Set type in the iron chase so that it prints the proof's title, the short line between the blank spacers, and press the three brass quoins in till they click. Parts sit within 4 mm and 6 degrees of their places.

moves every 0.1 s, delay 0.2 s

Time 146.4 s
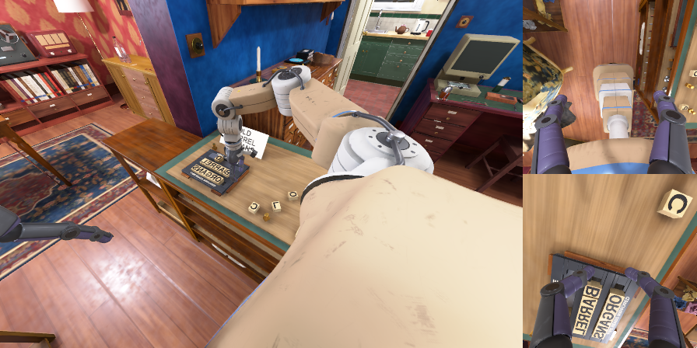C546 R480633376506600500475501403045t500469646i500531647e521540359 L427569265500600499553500585126t500575646i500426647e423494210 E442545

R553500456499481480500e486491496
R546502462500484482500
R533507471500488487500
R525514478500492490500
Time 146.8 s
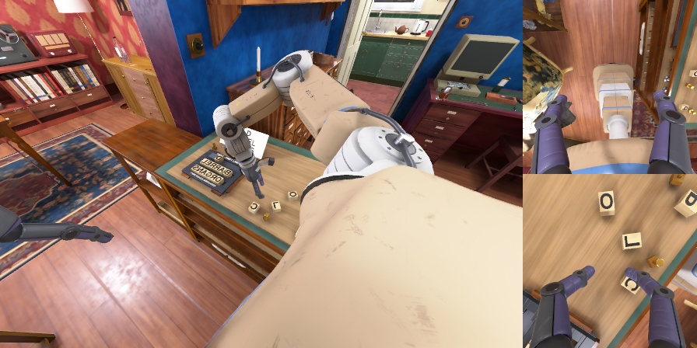C546 R504633356535594503504501400045t500469646i500531647e521534359 L426569265500600500553500585126t500575646i500426647e422495210 E442545

R515515486500495494500
R507512493
R502505497
hold
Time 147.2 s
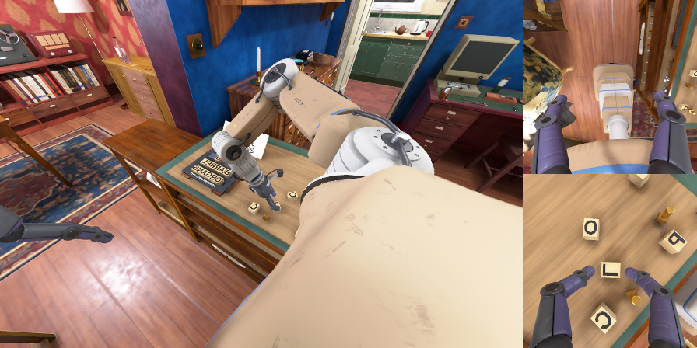C546 R515638348547588509517500401045t500469646i500531647e515539358 L426570265500600500553500585126t500575646i500426647e422495210 E442545

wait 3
R500499499
hold
R500499499
hold
R500498499
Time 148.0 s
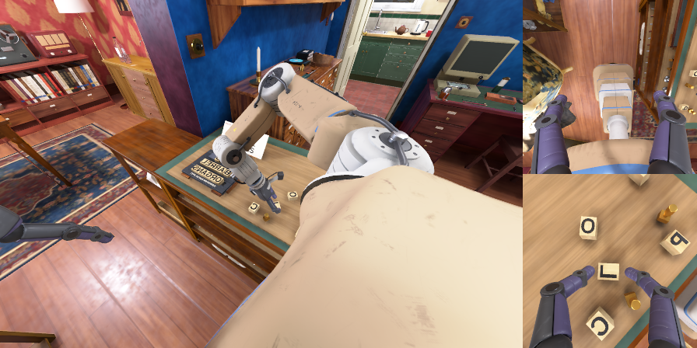C546 R515640347547588508518500402045t500469646i500531647e514541357 L426570265500600500553500585126t500575646i500426647e422495210 E442545

hold
R500502499t500501500i500499500
R500508500
R501511500
R501510500500499500500
R501507499t500505500i500494500
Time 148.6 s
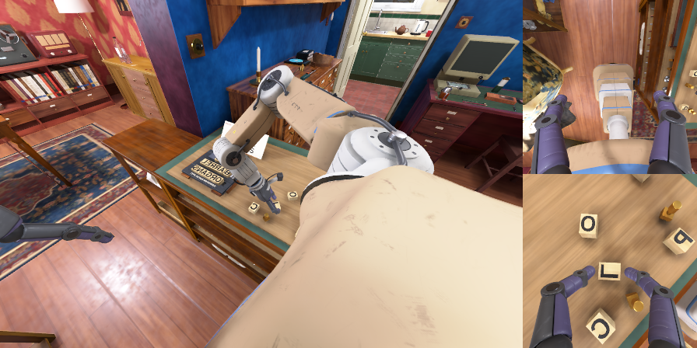C546 R515643348547588508517500402044t500470646i500530647e513543357 L426570265500600500553500585126t500575646i500426647e422495210 E442545

R500504498
Rt500505500i500494500
Rt500505500i500494500
Rt500503499i500496499
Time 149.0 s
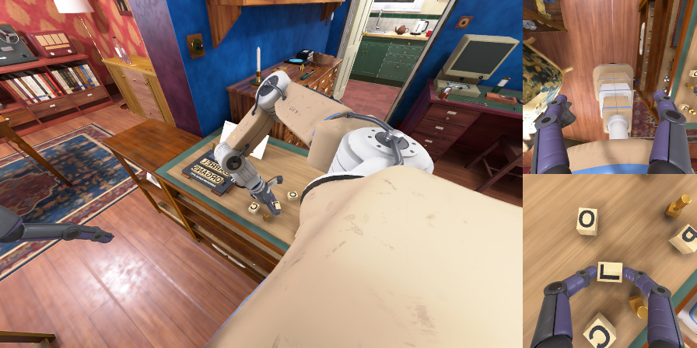C546 R515646348548588509518500402035t500474646i500525647e512544357 L426570265500600500553500585126t500575646i500426647e422495210 E442545

Rt500507497i500489496
Rt500512496i500481493
R500495499t500514496i500480493
R501489499t500514496
R499480501500498500500
R495471504500494500500e500478500
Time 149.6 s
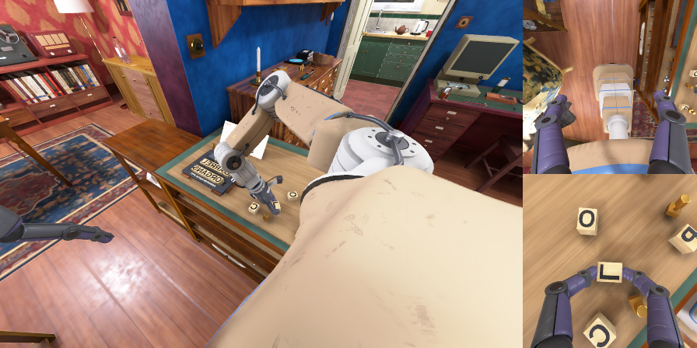C546 R515644348547588509518500402031t500476646i500523646e513543357 L426570265500600500553500585126t500575646i500426647e422495210 E442545

R488469510500487500500e490471495
R481475519501478499500e483475492
R472484529501468499500
R464493537501458500500
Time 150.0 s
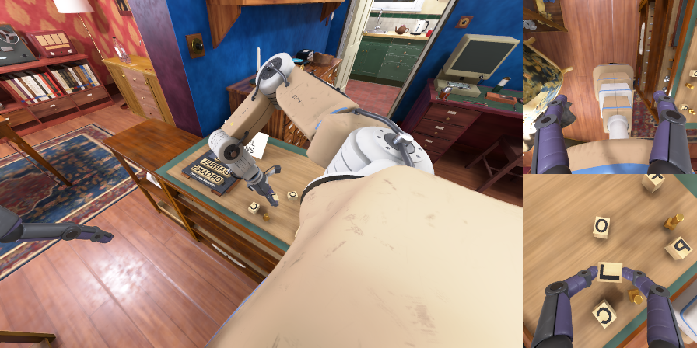C546 R511635352545588515531500405031t500476646i500523646e512536357 L426570265500600500553500585126t500575646i500426647e422495210 E442545

R458497544500450500500
R453498550500444500500e509502504
R450498553501441501500e524506510
R454498552501443501500e533505512
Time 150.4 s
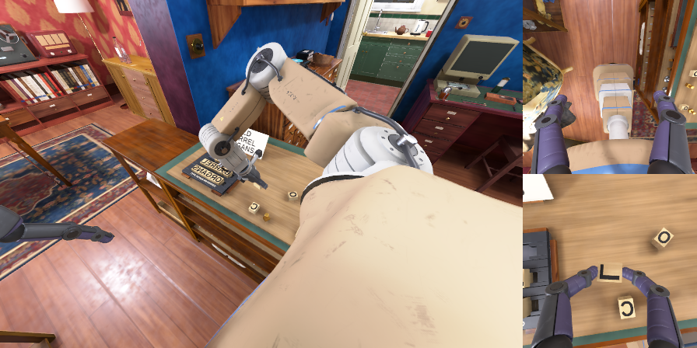C546 R496633369529588538581499442031t500476646i500523646e507531354 L427570265500600500553500585126t500575646i500426647e423495210 E442545

R456498551501444501500e533501510
R455497552501445502500e532506509
R455497551501446502500e527515507
R460497548501451502500e515524505
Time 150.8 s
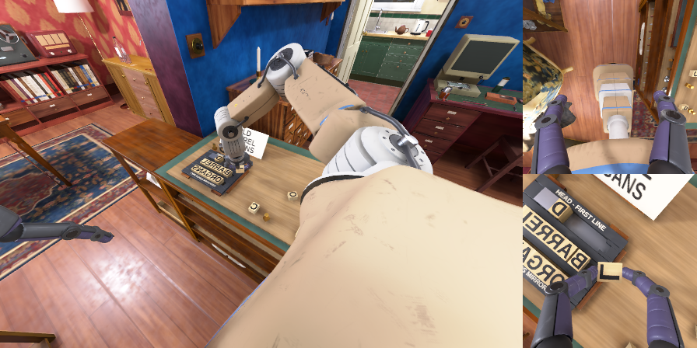C546 R475633391493588546598499517031t500476646i500523646e518532358 L427569265500600500553500585126t500575646i500426647e423495210 E442545

R466498542501458502500e498528501 Le501502502
R474504532501467502500
R482508521501476502500
R490510510501486502500
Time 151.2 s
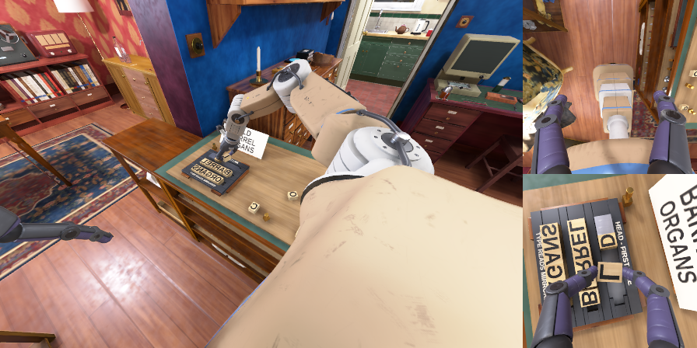C546 R458633409466588532568500574031t500476646i500523646e523539359 L426569265500600500553500585126t500575646i500426647e422495210 E442545

R496508504501494502500
R500504500
hold
R501498498500500500500
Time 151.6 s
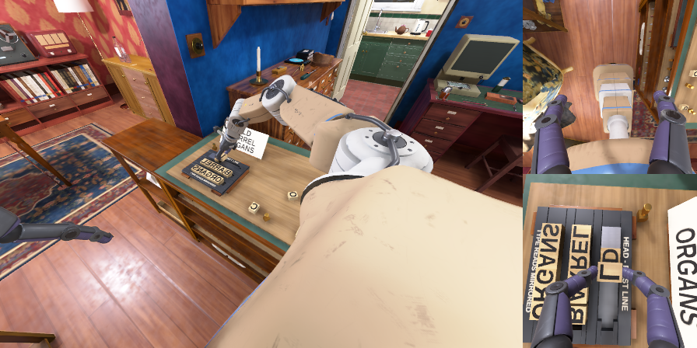C546 R454637414459588526553500585031t500476646i500523646e516547358 L427569265500600500553500585126t500575646i500426647e422495210 E442545

R501498498
hold
hold
hold
hold
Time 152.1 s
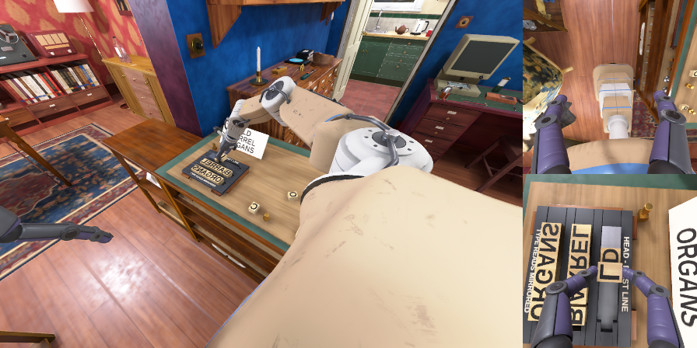C546 R454637414459588526553500585031t500476646i500523646e516547357 L427569265500600500553500585126t500575646i500426647e422495210 E442545

hold
R502503497
R503509497
R502511497
R500509497
R499506498
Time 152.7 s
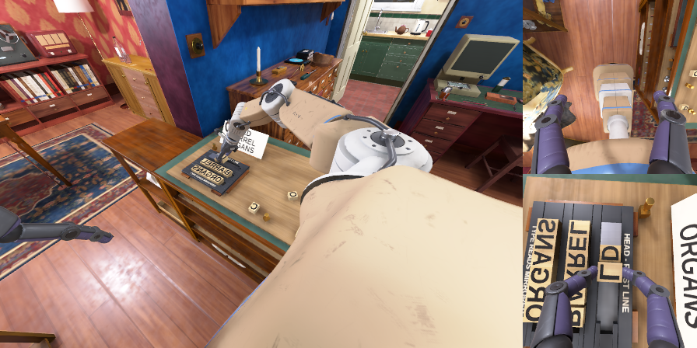C546 R455640414459588526553500585031t500476646i500523646e516549357 L427569265500600500553500585126t500575646i500426647e422495210 E442545

R498504499
hold
hold
hold
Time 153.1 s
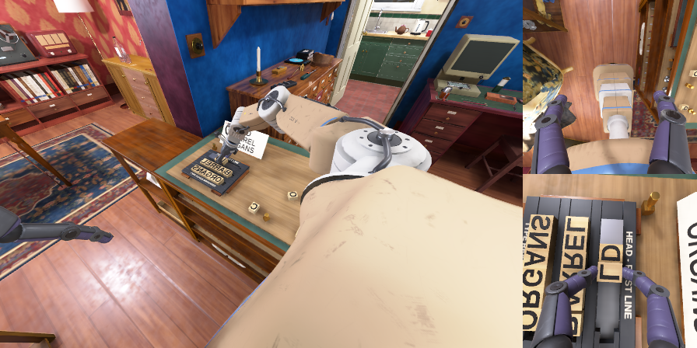C546 R454643414459587526553500585030t500476646i500523646e514552356 L426569265500600500553500585126t500575646i500426647e422495210 E442545

R501500498t500510497i500485496
R501501498t500503499i500495499
Rt500499500i500501500
Rt500497500i500503500
R501500497t500496500i500505500
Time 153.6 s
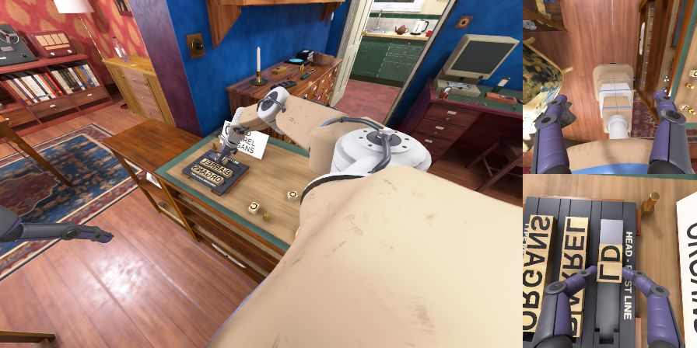C546 R454643415459587526553500585032t500475646i500523646e514553356 L426569265500600500553500585126t500575646i500426647e422495210 E442545

R502498497
R502493497
R503486496t500496501i500505501
R508476493499502498500t500497500
R515471488497505496500
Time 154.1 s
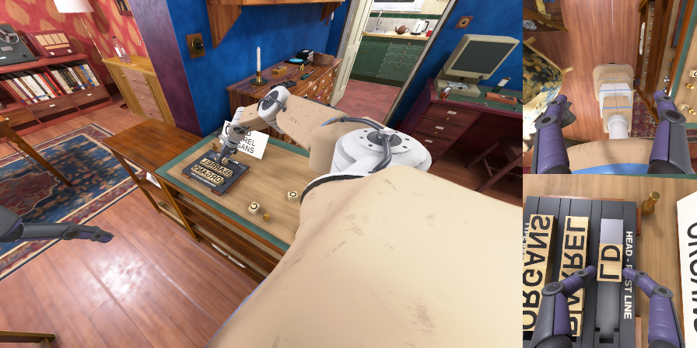C546 R454642414459588526553500585040t500471646i500528646e515550357 L427569265500600500553500585126t500575646i500426647e422495210 E442545

R525476482495508493500
R536486476493511490500
R547493468489514487500e520488504
R556496462486517485500
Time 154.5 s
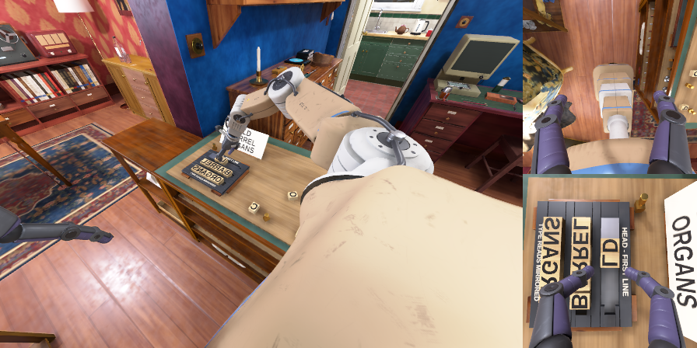C546 R460634410465590525559500581046t500468646i500531647e521542359 L427569265500600500553500585126t500575646i500426647e422495210 E442545

R563498458483519484500
R566498457482520485500e524501501
R567498457481521486500e526502500
R568499457480521487500
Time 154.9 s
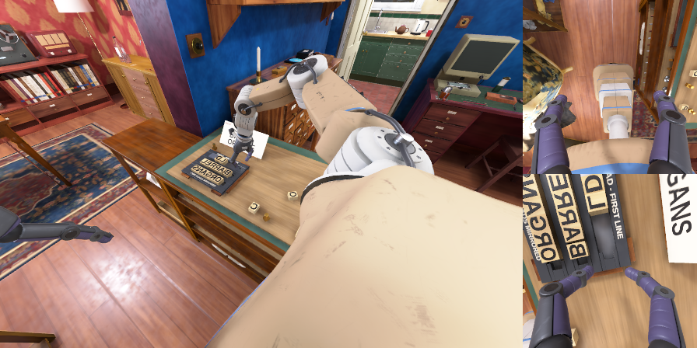C546 R482633396487598513576501566046t500468646i500531647e532537360 L426569265500600500553500585126t500575646i500426647e422495210 E442545

R567499456479520488500
R565499457478520490500
R559499462480518492500
R549502468483515494500
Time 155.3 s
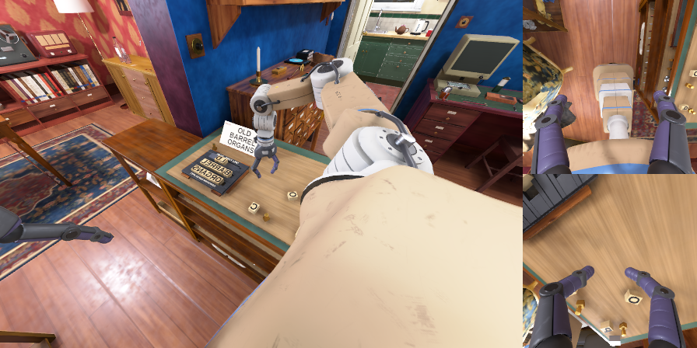C546 R509633378504599488591501541046t500468646i500531647e546538360 L426570265500600500553500585126t500575646i500426647e422495210 E442545

R539508474487512496500
R528514481490508497500
R516515489494504498500
R508512494497502499500
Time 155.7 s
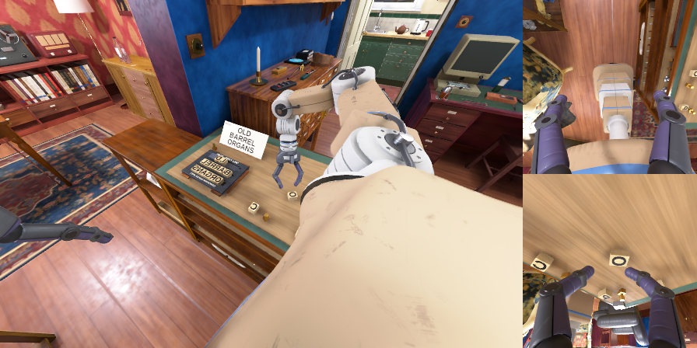C546 R530635364507593463598501520046t500468646i500531647e558542357 L426570265500600500553500585126t500575646i500426647e422495210 E442545

R503506497
hold
hold
hold
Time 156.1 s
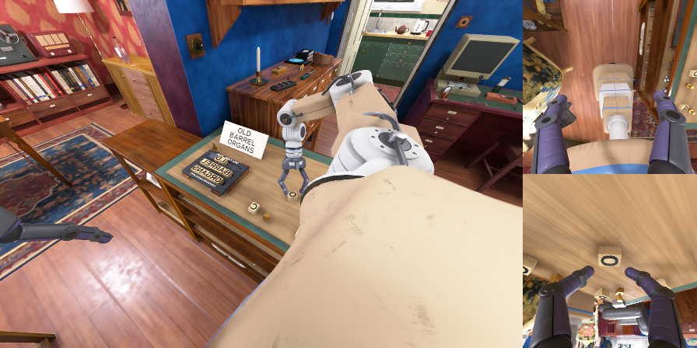C546 R534640361506590458599500516046t500468646i500531647e558544357 L426570265500600500553500585126t500575646i500426647e422495210 E442545

hold
hold
R499498499
hold
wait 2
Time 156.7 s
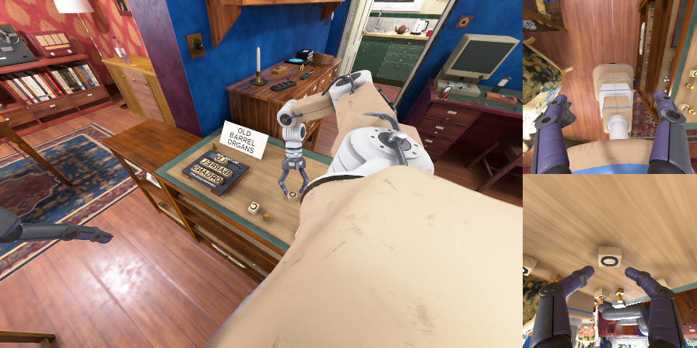C546 R534640361506590458599500516046t500468646i500531647e557544357 L426570265500600500553500585126t500575646i500426647e422495210 E442545

R499505499500501500500t500502500i500496499
R499511500t500506499i500490498
R499512500t500502500i500495499
R500509499t500507499i500491498
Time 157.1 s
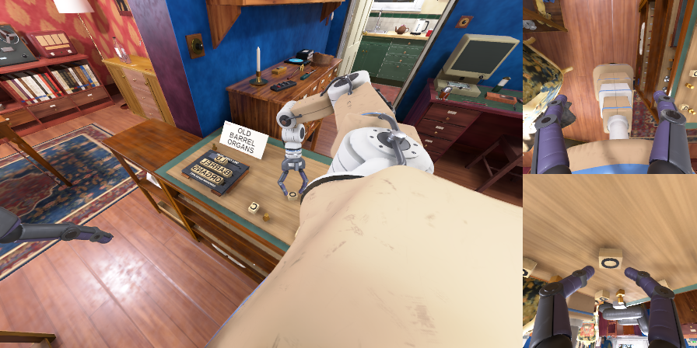C546 R533643362506590457599500515040t500471646i500527646e555544358 L426570265500600500553500585126t500575646i500426647e422495210 E442545

R500505499t500503501i500502501
R500502499t500499500i500502501
Rt500503499i500494499
Rt500508497i500486496
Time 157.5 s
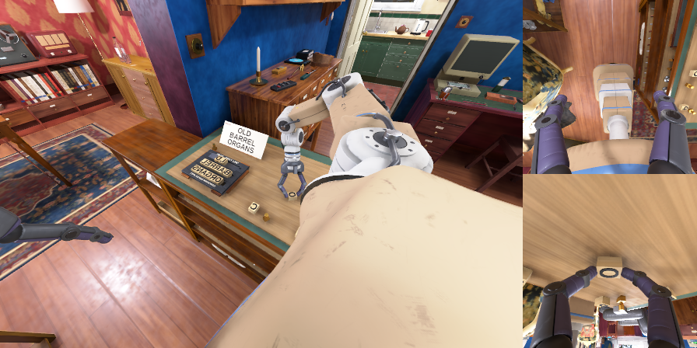C546 R533646362506590458599500515034t500474646i500525646e554545358 L426570265500600500553500585126t500575646i500426647e422495210 E442545

Rt500513497i500481494
hold
R500497498t500513497
R501492498
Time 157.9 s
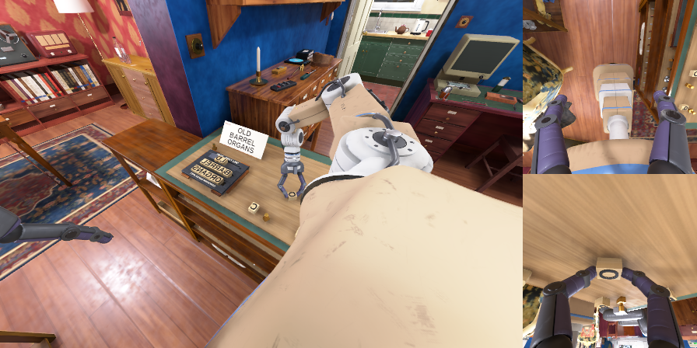C546 R533646362506590458599500515031t500475645i500522645e554546358 L426570265500600500553500585126t500575646i500426647e422495210 E442545

R500485498i500482494
R496475501500504500500
R491468505500509500500
R482471511500517500500
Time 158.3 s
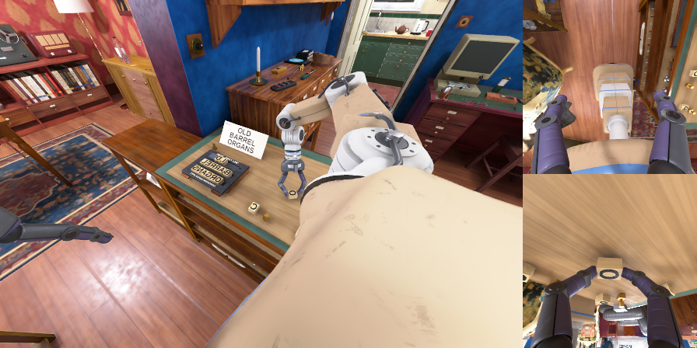C546 R533642362506591458599501514031t500475646i500523646e555545358 L426570265500600500553500585126t500575646i500426647e422495210 E442545

R473480517500525500500
R462489524500536500500
R453495529500544500500
R445498534500551500500
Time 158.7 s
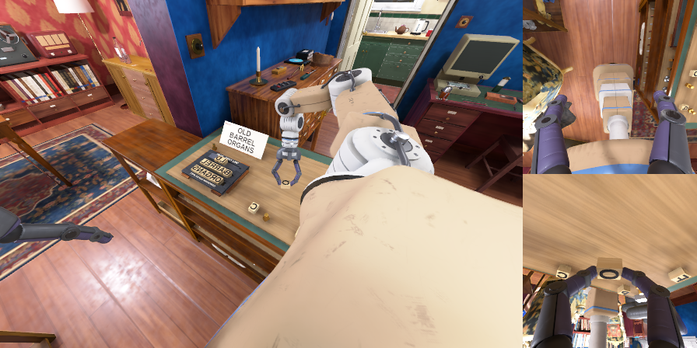C546 R521632370490591459598501478031t500475646i500522646e554542358 L426570265500600500553500585126t500575646i500426647e422495210 E442545

R440498537500556500500
R439498538500557501500
R438497539501558501500
R437497538501558501500
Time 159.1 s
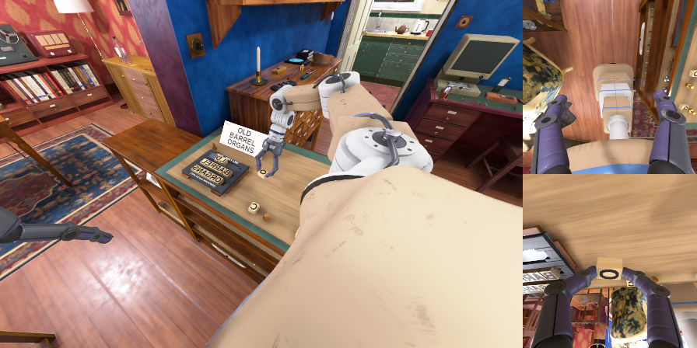C546 R500632383468591473564499423031t500475646i500522646e550544359 L426570265500600500553500585126t500575646i500426647e422495210 E442545

R437497537501557501500
R445498532501550501500
R453499527502542500500
R466504520502532500500
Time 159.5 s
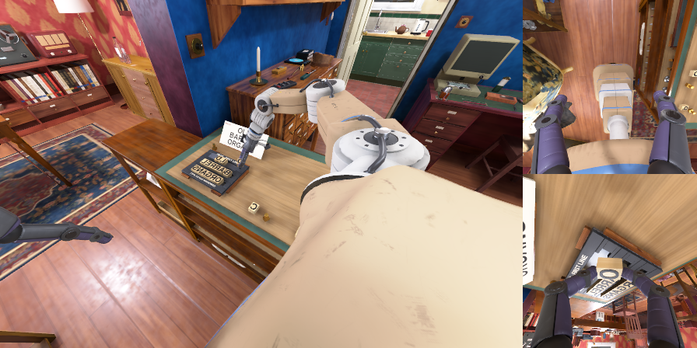C546 R472632402459591507481499402031t500475646i500522646e538549360 L426570265500600500553500585126t500575646i500426647e422495210 E442545

R475508514502523500500
R486510507501514500500
R493509502501507500500
R499504500
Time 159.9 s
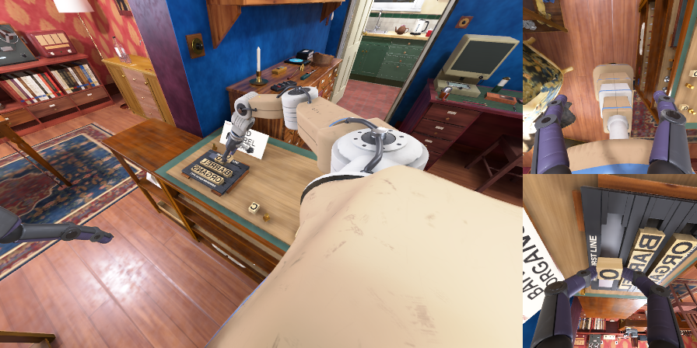C546 R461636409464591521448500415031t500475646i500522646e525553359 L426570265500600500553500585126t500575646i500426647e422495210 E442545

hold
hold
hold
hold
hold
